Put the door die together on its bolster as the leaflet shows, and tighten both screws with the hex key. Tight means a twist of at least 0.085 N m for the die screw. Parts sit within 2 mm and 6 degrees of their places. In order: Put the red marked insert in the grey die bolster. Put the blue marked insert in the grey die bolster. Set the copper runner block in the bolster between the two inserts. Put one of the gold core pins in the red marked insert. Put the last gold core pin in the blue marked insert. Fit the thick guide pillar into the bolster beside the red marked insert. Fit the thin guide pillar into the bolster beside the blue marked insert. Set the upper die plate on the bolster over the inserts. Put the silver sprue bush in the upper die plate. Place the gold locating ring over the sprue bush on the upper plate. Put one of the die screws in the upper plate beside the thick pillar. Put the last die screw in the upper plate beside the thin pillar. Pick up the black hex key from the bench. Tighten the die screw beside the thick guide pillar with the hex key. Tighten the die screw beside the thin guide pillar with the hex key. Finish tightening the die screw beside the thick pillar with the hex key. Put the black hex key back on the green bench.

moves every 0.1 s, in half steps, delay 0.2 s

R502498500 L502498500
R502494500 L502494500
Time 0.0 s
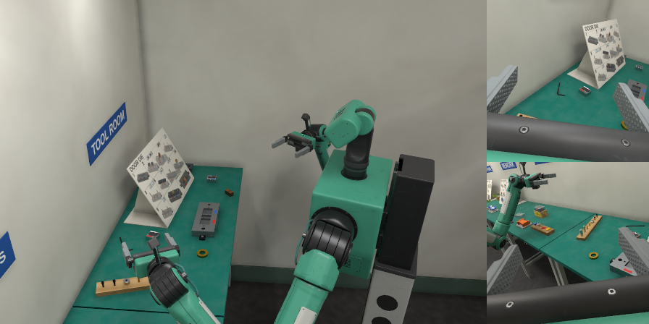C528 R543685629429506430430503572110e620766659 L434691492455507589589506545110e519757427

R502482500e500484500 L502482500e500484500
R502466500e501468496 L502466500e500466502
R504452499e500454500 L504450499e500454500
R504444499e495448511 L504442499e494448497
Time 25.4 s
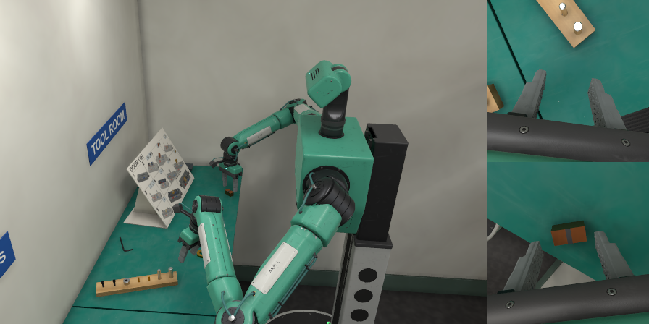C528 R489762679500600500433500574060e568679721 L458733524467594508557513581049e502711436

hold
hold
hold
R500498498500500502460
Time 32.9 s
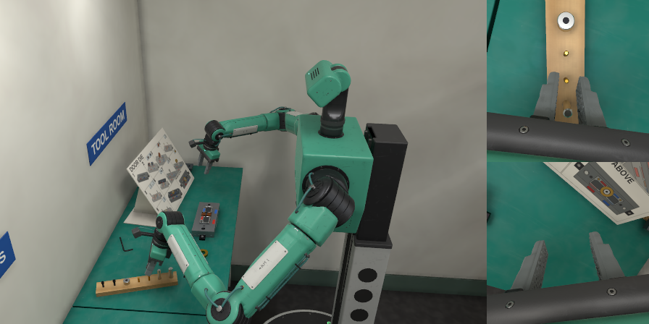C528 R457736683473595516444471578048e555687717 L423755529460592497493500600021e496722455

R499494510
hold
R502498498500500500500
L502502498
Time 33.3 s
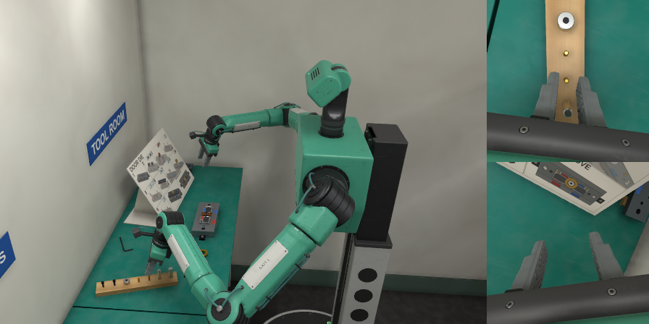C528 R456734692469593519456468584048e559683719 L423755529460592497493500600021e496722455

L502518498502500500500
L502534498
L502538498
L502532500
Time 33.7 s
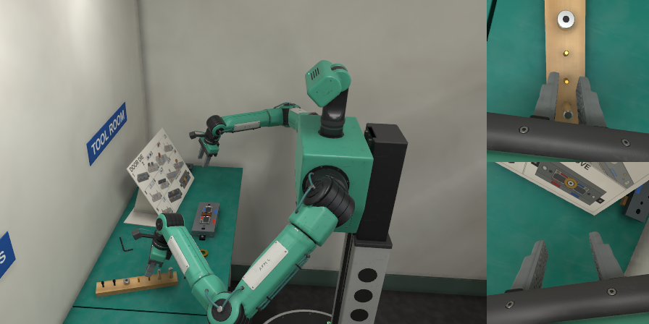C528 R456734692469593519456468584048e559683719 L423757529461592498493500600021e496723455

L502516500
L502506500
hold
L502498498500500500479
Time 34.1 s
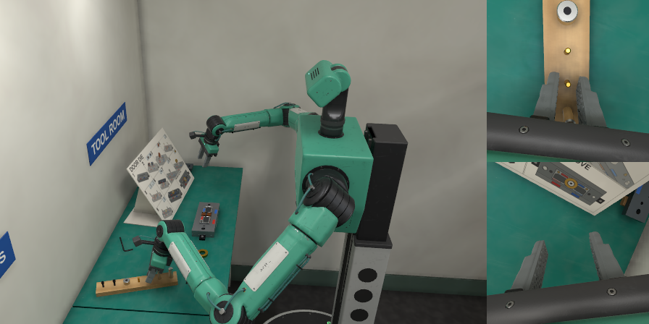C528 R456734692469593519456468584048e559683719 L423763530461592498493500600021e498725455

hold
L502498498
hold
hold
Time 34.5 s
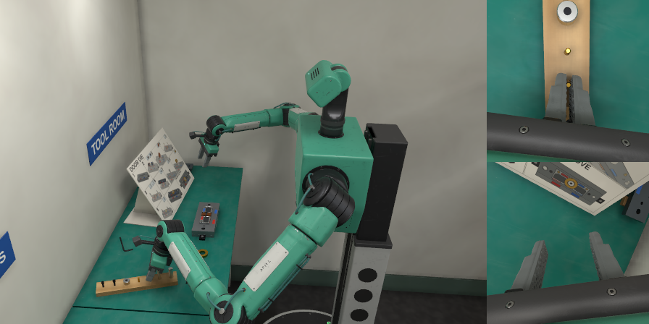C528 R456734692469593519456468584048e559683719 L423763529461592498493500600005e498725455

hold
L502484498
L504466501
L511448519500506500500
L520440540500514498500
L533448568500524498500
L544464589499530496500
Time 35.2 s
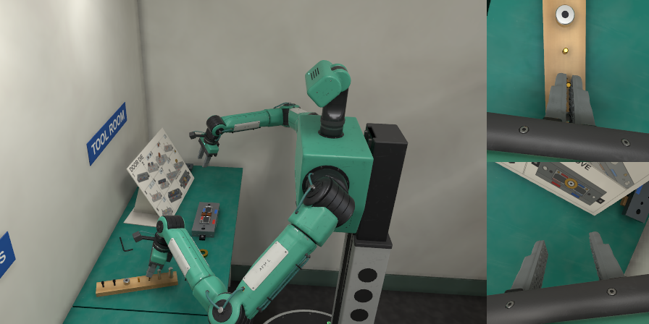C528 R456734691469593519456468584048e559683719 L424759530461592498494500600005e496723456

L550478600499532496500
L550484602499532496500
L550488602500534498500
L550488604502536498500
